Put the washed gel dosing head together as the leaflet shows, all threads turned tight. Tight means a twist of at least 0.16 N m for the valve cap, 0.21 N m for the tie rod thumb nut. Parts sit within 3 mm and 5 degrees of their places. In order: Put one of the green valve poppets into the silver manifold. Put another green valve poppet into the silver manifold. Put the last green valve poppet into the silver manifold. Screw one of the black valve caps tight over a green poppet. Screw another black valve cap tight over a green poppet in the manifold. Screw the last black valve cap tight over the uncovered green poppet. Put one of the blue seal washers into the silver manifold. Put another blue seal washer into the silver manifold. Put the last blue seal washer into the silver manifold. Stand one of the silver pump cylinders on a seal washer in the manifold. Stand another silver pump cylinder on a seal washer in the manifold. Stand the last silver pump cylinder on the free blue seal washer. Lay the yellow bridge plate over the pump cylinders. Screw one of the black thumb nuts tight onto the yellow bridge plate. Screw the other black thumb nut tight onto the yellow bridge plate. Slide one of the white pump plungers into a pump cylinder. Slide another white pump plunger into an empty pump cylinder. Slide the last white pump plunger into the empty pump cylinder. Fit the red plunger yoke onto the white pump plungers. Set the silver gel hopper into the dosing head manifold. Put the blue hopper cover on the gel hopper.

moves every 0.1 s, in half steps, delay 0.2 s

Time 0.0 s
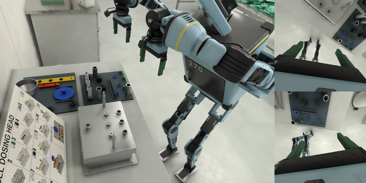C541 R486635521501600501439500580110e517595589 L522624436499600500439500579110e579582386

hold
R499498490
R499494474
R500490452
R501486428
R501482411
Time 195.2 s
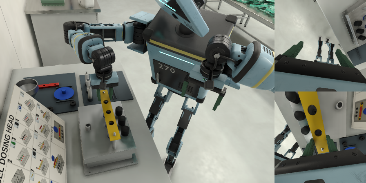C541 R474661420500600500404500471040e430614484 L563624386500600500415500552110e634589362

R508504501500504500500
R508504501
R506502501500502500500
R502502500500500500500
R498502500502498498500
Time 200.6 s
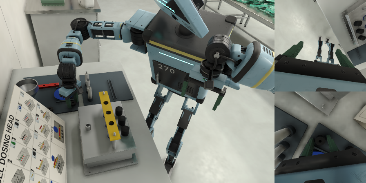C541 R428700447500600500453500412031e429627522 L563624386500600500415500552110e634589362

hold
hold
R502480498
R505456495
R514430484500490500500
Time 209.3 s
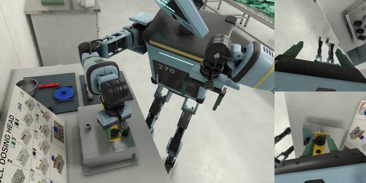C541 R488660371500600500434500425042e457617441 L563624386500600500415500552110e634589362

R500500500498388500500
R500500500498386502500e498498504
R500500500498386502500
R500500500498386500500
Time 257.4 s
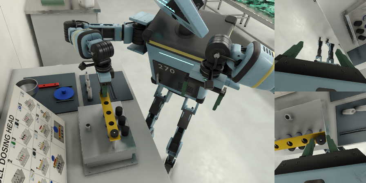C541 R472659428500600500451500587041e428616491 L563624386500600500415500552110e634589362

R500500500500386500500e500502500
R500500500500388502500
R500500500500388502500
R500500500500388502500
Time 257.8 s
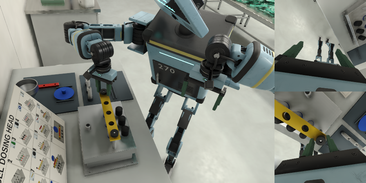C541 R472659428500600500401500512041e428617491 L563624386500600500415500552110e634589362

R500500500498388500500e500500502
R500500500500386500500
R500500500500386502500
R500500500498388502500
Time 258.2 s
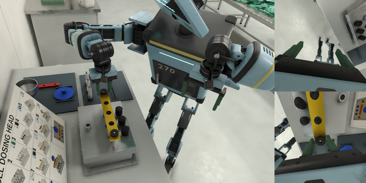C541 R472659428500600500419500442041e428618490 L563624386500600500415500552110e634590362

R500500500498388502500e500502502
R500500500500388502500
R500500500500386502500
R500500500500386500500
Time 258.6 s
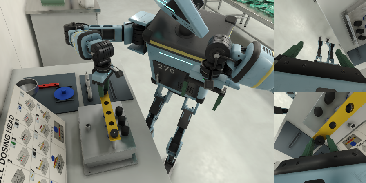C541 R472659428500600500499500400041e428619490 L563624386500600500415500552110e634589362

R500500500500388500500e500500500
R500500500500388502500
R500500500498386502500
R500500500500386500500
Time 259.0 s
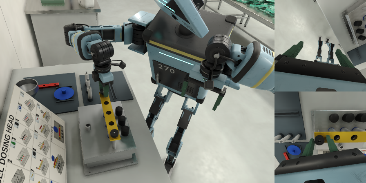C541 R472659428500600500566500425041e428620490 L563624386500600500415500552110e634589362

R498500502500388500500e500500502
R500500500500396502500
R500500500498434502500
R500500500500474500500
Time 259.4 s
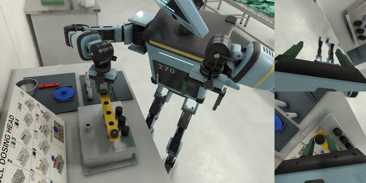C541 R472659428500600500600500496041e428621490 L563624386500600500415500552110e634589362

hold
hold
R500500500500548500480
R500500500500594500500
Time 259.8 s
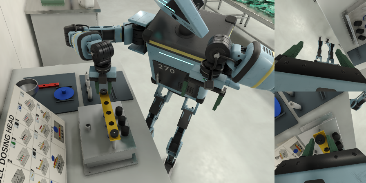C541 R472659428500600500600500508041e428621490 L563624386500600500415500552110e634589362

R500500500500610498500e500494502
R502502500500612498500
R502502500500612498500
R504502501500612498500e500494502
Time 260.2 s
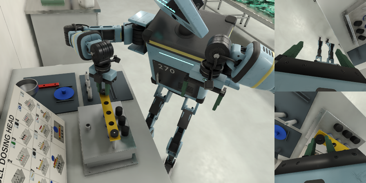C541 R471659428499600500578501437031e428620490 L563624386500600500415500552110e634590362

R504502499500614498500
R504502499500612498500
R504502497500612498500
R504502497498612498500e500494502
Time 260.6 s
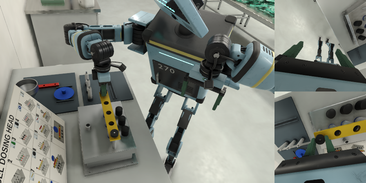C541 R471659428499600500506500400031e428619490 L563624386500600500415500552110e634589362

R504502497499612496500
R505502495499614496500
R505502495498612498500
R505502493498614498500e500496498
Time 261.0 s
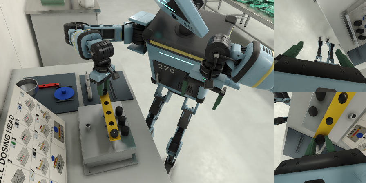C541 R471659429499600501423500437031e428619491 L563624386500600500415500552110e634589362

R503502492498614498500e500492500
R503502492498612498500e500494500
R501502492498612498500e500496502
R501502492498614498500
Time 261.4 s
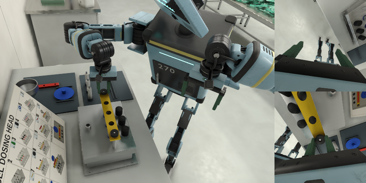C541 R472659429499600501400499504031e428617491 L563624386500600500415500552110e634590362

R501502492498614498500
R499502492498612498500
R499502492496614498500e499494504
R499502492496614498500
